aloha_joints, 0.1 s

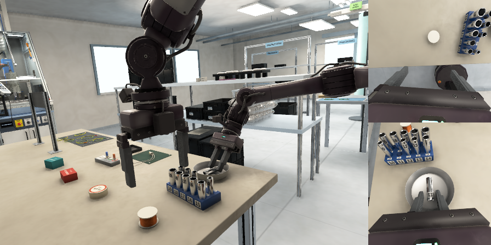R joints 82 4 -91 38 -59 29 40, 643 71 822, 0 64 -77, 100 -1 0, 30. L joints -26 134 18 99 -68 36 123, 472 398 966, 0 0 -100, 0 -100 0, 110. Torso joints 629. Camera 112 608 1133, 77 -60 -19, -62 -78 -8
[-0.445, 2.333, 0.313, 1.724, -1.188, 0.623, 2.144, 1.00, 1.438, 0.068, -1.586, 0.655, -1.027, 0.503, 0.690, 0.28, 0.629]

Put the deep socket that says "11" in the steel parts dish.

[-0.445, 2.333, 0.313, 1.723, -1.188, 0.623, 2.144, 1.00, 1.438, 0.068, -1.586, 0.655, -1.027, 0.504, 0.689, 0.28, 0.629]
